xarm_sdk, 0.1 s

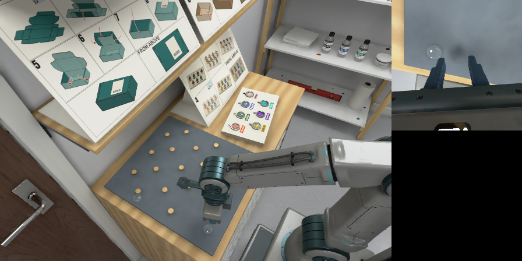R 355 111 47, 0 -1 -100, 38 -93 1, 37. Base. Camera 219 368 763, 38 -53 -76, -83 -56 -4
arm.set_servo_cartesian([355.0, 111.5, 47.4, 179.7, 0.1, 22.3])
arm.set_gripper_position(289)
base.move(0.0, 0.0, 0.0)

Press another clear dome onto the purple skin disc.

arm.set_servo_cartesian([351.4, 143.5, 42.8, 180.0, 0.0, 22.3])
base.move(0.0, 0.1, 0.0)
